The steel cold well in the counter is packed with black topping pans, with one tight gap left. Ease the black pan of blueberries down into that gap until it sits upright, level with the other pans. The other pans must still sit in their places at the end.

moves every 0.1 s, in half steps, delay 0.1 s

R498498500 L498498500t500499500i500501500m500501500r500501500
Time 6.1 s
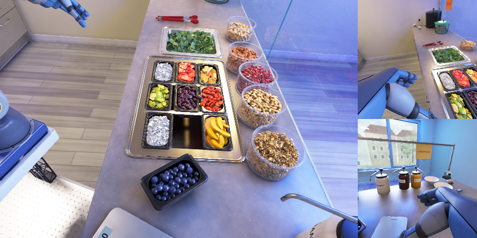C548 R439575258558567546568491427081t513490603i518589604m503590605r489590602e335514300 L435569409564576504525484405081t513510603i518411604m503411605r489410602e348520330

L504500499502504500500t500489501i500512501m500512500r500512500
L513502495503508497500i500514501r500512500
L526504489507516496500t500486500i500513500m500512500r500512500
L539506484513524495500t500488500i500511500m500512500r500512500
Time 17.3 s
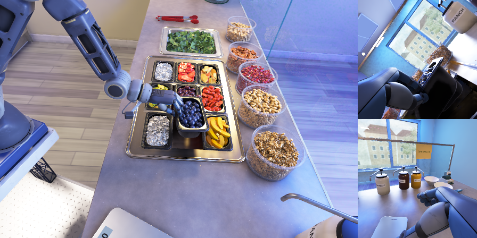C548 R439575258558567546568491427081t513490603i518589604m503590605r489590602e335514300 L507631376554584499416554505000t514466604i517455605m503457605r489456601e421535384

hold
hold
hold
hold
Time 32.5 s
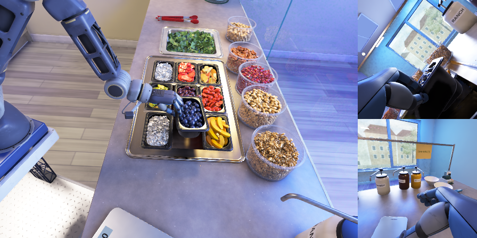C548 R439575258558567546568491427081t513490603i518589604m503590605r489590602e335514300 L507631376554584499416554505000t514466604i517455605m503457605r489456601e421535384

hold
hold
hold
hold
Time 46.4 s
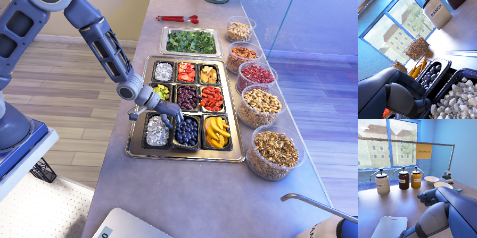C548 R439575258558567546568491427081t513490603i518589604m503590605r489590602e335514300 L506648376533594488407534514009t513477604i517455605m503455605r489457603e427543392

Lt501489498i500504498m501505499r501503499
Lt501483495i499508496m501506498
Lt501483495m501506497r501503499
Lt501483495i499509496m500507497
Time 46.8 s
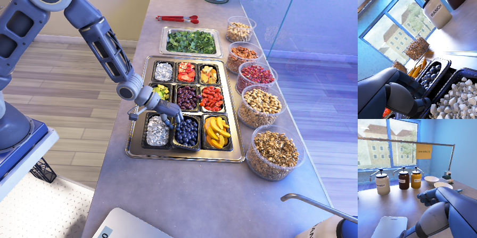C548 R439575258558567546568491427081t513490603i518589604m503590605r489590602e335514300 L506648376533594488407534514007t513475604i517455605m504456606r490458603e427543392

hold
L498498500
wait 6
L498500500504500499500t502479493i500510496m501508496r500504498
L496498499508500498500t502478492i500511495m501509495
L496500499512500497500t502477491i500512495m501510495
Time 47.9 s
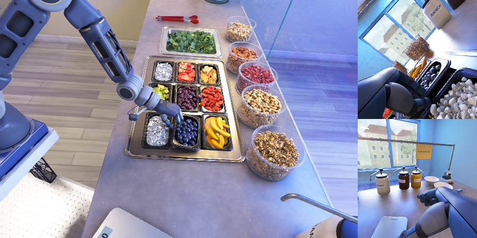C548 R439575258558567546568491427081t513490603i518589604m503590605r489590602e335514300 L506648376533594489407534515006t513474604i516456605m503457606r489458602e427543391

L495500497511498495500t502478492i500513495r501503499
L496498499511498495500
L496498499510498498500
L496500499508496498500t501479492m503511494
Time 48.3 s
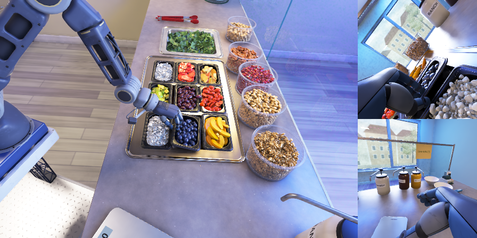C548 R439575258558567546568491427081t513490603i518589604m503590605r489590602e335514300 L506648375536593497408536517005t513473604i517455605m501457606r489459602e429542387

L496500499504496499500
L496498501502498501500
hold
hold
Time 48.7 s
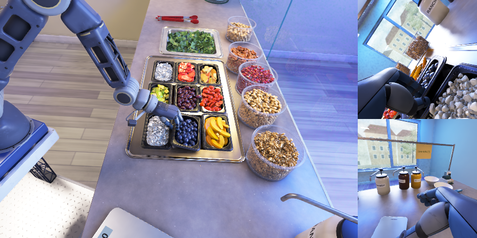C548 R439575258558567546568491427081t513490603i518589604m503590605r489590602e335514301 L506648376537593501408536517005t513473604i518455605m503456606r490460602e429541384

hold
L494498500498498500500
L494498500496500499500
L492498500494500500500m501513493r500501500
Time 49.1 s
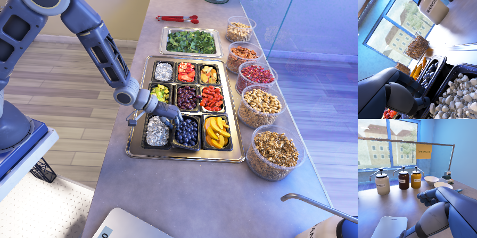C548 R439575258558567546568491427081t513490603i518589604m503590605r489590602e335514301 L506648376537593501408536516005t513473604i518455606m504456606r490459602e429541384

L490498500494500501500
L490498500496500501500
hold
L494498500498500500500
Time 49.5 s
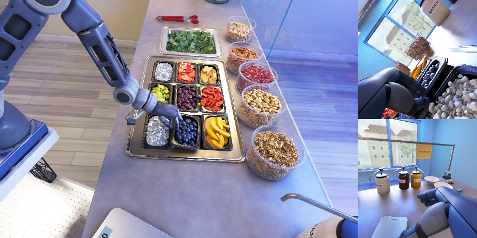C548 R439575258558567546568491427081t513490603i518589604m503590605r489590602e335514301 L505648376537593498408537515005t513473604i518455606m501456607r489459603e429541386

Lm503514492r500502499
hold
hold
hold
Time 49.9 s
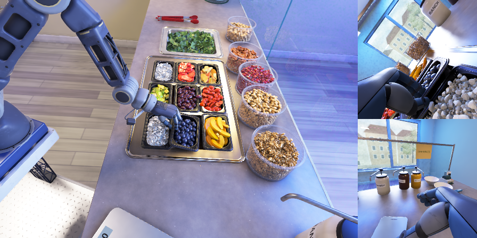C548 R439575258558567546568491427081t513490603i518589604m503590605r489590602e335514301 L505648376537593497408537515005t512473604i518455606m503456607r489459602e428541386

L496498499t501489497i499507497m501507496r500501500
L494494500t499500500i500501500m499500500r501500500
L492490500t500502500i500498500m500498500r500498500
L489486499t500504500i500496500m500496500r500495500
L492478494t500505499i500490499m500487500r500490500
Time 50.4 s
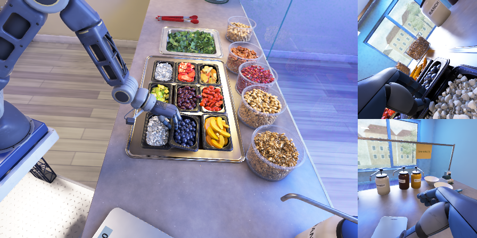C548 R439575258558567546568491427081t513490603i518589604m503590605r489590602e335514300 L505648376537593497408537515008t512475605i517454606m503455607r489459602e428541386

L497474488t500503500i500492500m500491499
L503478479t500498500i500495500m500495499r500491500
L507484469r500495500
L508490465t500496500i500501500m500501499
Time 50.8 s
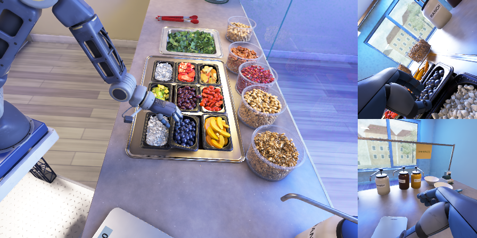C548 R439575258558567546568491427081t513490603i518589604m503590605r489590602e335514300 L504643374537593497408537515021t512479604i517446605m503445606r489450602e425538383

L509496469
L506502476
L502506485
L500504494
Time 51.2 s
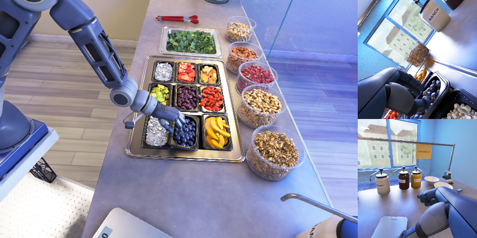C548 R439575258558567546568491427081t513490603i518589604m503590605r489590602e335514300 L506642367537593497408537515016t512475604i517446606m503446605r489446602e427537379

hold
hold
hold
L498502500
L498506500
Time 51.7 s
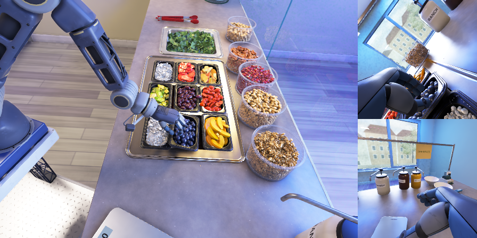C548 R439575258558567546568491427081t513490603i518589604m503590605r489590602e335514300 L506643365537593497408537515016t512475604i517447606m503446605r489446602e428538378

L498508500
L498506500
L496506501
L496508501
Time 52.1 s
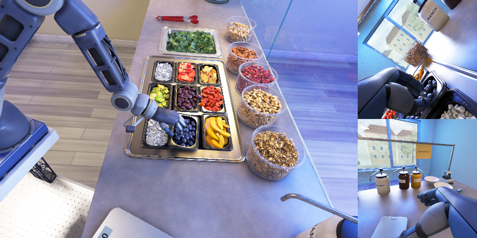C548 R439575258558567546568491427081t513490603i518589604m503590605r489590602e335514300 L506645366537593497408537515016t512475604i517447606m503446605r489446602e429539379

L498508500
L500506502e504506509
L499504502
L496504501
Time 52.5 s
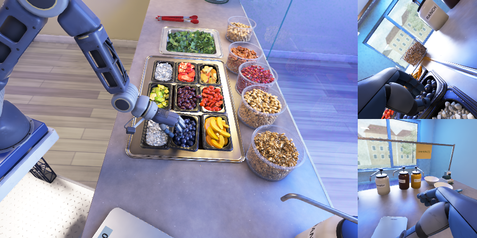C548 R439575258558567546568491427081t513490603i518589604m503590605r489590602e335514300 L506647366537593497408537515015t513474604i517447606m503446605r489446602e430540380

hold
L498502500t500502501
Lt500503501
Lt500504501
Lt500505501
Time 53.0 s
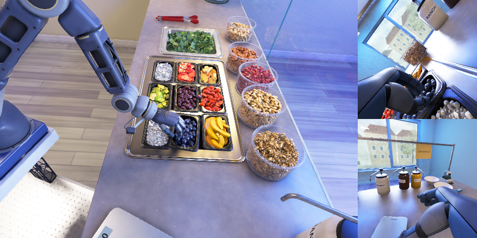C548 R439575258558567546568491427081t513490603i518589604m503590605r489590602e335514300 L506647366537593497408537515013t512472604i517447606m503446605r489446602e430541380

hold
Lt500506502
L498502500
L502502500t501507502
L504502499
L504504499t500507501
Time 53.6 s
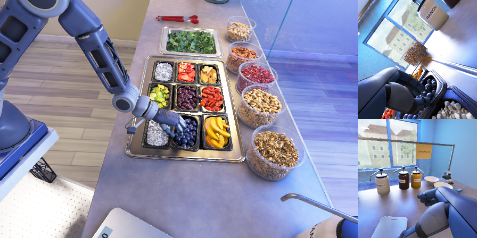C548 R439575258558567546568491427081t513490603i518589604m503590605r489590602e335514300 L507647366537593497408537515015t513473605i517447606m503446605r489446602e431541380

L504504499t500507501
L504504501
L504504499
L502504500t500506500
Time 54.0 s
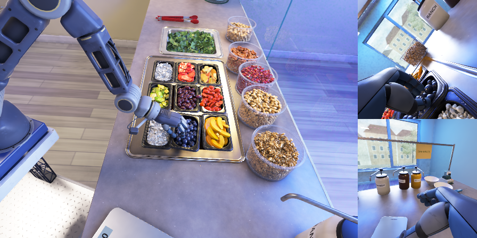C548 R439575258558567546568491427081t513490603i518589604m503590605r489590602e335514300 L509647366537593497408537515016t513475605i517447606m503446605r489446602e431542380

L500504500t500506500
hold
L498502499
hold
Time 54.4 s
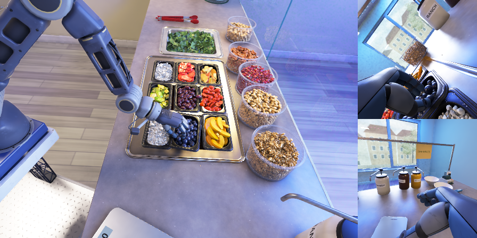C548 R439575258558567546568491427081t513490603i518589604m503590605r489590602e335514300 L509648366537593497408537515017t513476604i517447606m503446605r489446602e432542380

hold
Lt500504501
hold
L498498500t500498501i500506500m500505500r500505500
L502494500500498500500t500496500
L508488498499496502500t500494500i500506500m500505500r500506500
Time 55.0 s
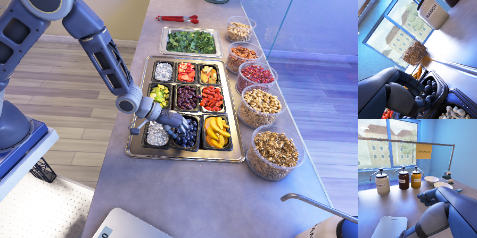C548 R439575258558567546568491427081t513490603i518589604m503590605r489590602e335514300 L509648366537593497408537515017t513477605i517448606m503447605r489447602e432542380

L516488498499492502500t500493500i500507500m500505500r500506500
L520492497499488504500t500494500i500506500m500505500r500506500
L519496495499488504500t500494500i500505499m500505500r500505500
L520498497499486504500t500494500m500505500
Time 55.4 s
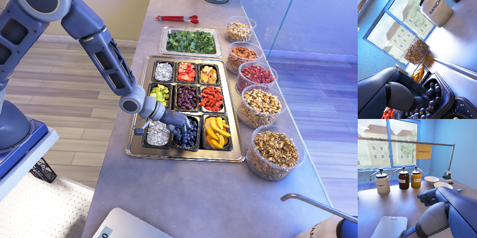C548 R439575258558567546568491427081t513490603i518589604m503590605r489590602e335514300 L513647365534594498406534509003t513470605i517455606m503454605r489454603e432541377

L520506497498486507500t500497499i500503499m500501500
L519510495498486507500t501492497i500505498m500502499
L517514496499488504500t501487495i499510496m501503498r500502500
L516518496500492502500t502485494i499511495m501504498r500505500
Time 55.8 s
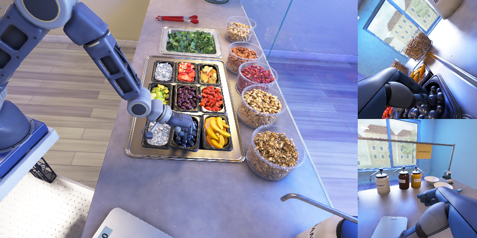C548 R439575258558567546568491427081t513490603i518589604m503590605r489590602e335514300 L517648364530595500405530499000t513466605i518458605m503457605r489457602e435543371

L512518499i499511496
L506512500t502487495
L502506500
L498502500
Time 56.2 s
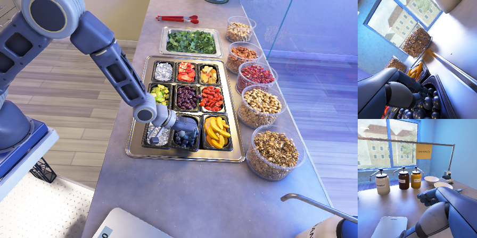C548 R439575258558567546568491427081t513490603i518589604m503590605r489590602e335514300 L520652364529596501404529495000t513462603i520459605m504459604r489462602e439546368

Lr500499500
Lm500503499
hold
hold
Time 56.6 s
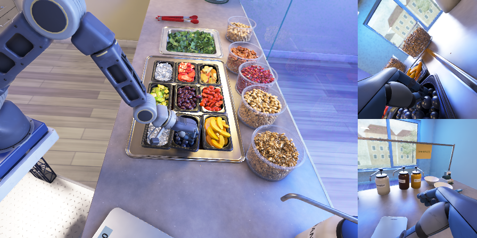C548 R439575258558567546568491427081t513490603i518589604m503590605r489590602e335514300 L520652364529596502404529495000t512460603i521460605m504459604r490463602e439546368

hold
hold
hold
hold
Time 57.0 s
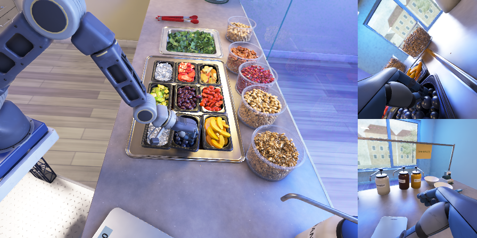C548 R439575258558567546568491427081t513490603i518589604m503590605r489590602e335514300 L520652364529596502404529495000t512460603i521460605m504460605r490463602e439546368

hold
hold
hold
hold
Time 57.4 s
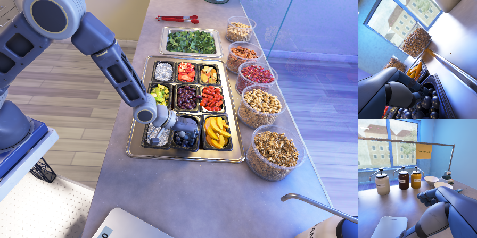C548 R439575258558567546568491427081t513490603i518589604m503590605r489590602e335514300 L520652364529596502404529495000t512460603i521460605m504460605r490463602e439546368

hold
hold
hold
hold
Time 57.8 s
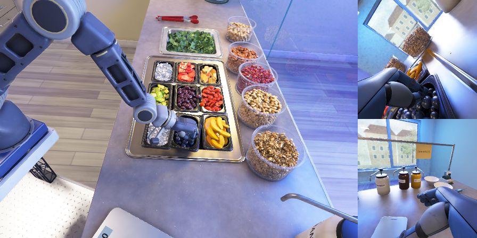C548 R439575258558567546568491427081t513490603i518589604m503590605r489590602e335514300 L520652364529596502404529495000t512460603i521460605m504460605r490463602e439546368

hold
hold
L502498500
L506498499
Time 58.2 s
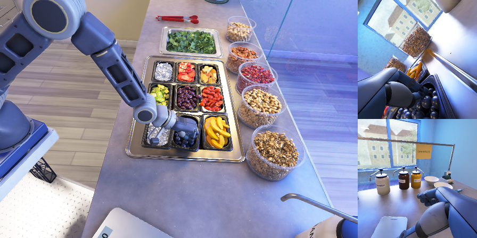C548 R439575258558567546568491427081t513490603i518589604m503590605r489590602e335514300 L520652364529596502404529495000t512460603i521460605m504460605r490463602e439546368

L508498500
L509498502
L509498502
L509498502
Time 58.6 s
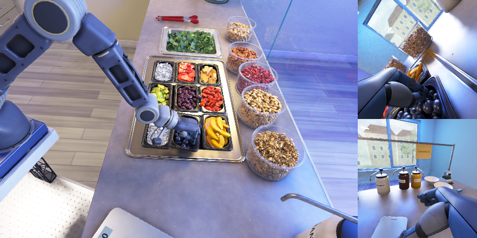C548 R439575258558567546568491427081t513490603i518589604m503590605r489590602e335514300 L522652364529596502404529495000t512460603i521460605m504460605r490463602e439547368

L509498504
L507498504
L507500504
L507500504
